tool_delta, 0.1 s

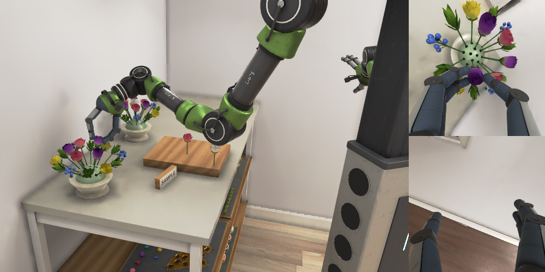R 634 309 1456, -5 22 97, -39 -90 18, 126, tips 0 -75 146, 12 74 147, -12 74 147. L -326 449 1031, -31 87 -38, -82 -45 -35, 21, tips 0 19 146, 12 -20 147, -12 -19 146. Base. Camera 1471, 1 39 92, 100 -3 0

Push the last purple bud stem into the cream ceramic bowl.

R500500500i500500500m500500500 L500500500500500500485t500494498i500506499m500504499 B500500500
